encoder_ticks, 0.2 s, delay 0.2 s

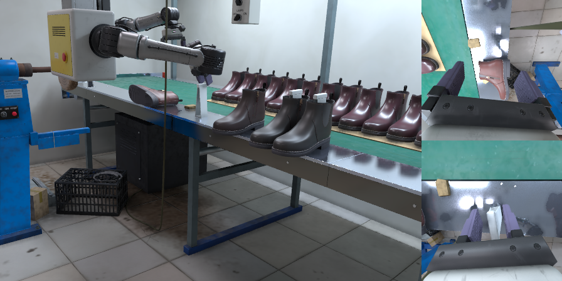R joints 78 42 -79 114 -123 81 61, 553 -150 925, 48 9 -87, 18 -98 0, 40. L joints 98 27 -79 100 -82 95 -29, 508 61 1066, 6 -13 -99, -97 22 -9, 94. Torso joints 247. Base. Camera -625 -1642 1136, 61 75 -26, 78 -63 3
2932,2523,1146,3342,651,2973,2742,40,3162,2361,1149,3185,1119,3125,1717,94,247,0,0,2048

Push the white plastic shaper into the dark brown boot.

2917,2523,1140,3339,634,2961,2744,40,3162,2361,1149,3185,1119,3125,1716,94,247,0,0,2048
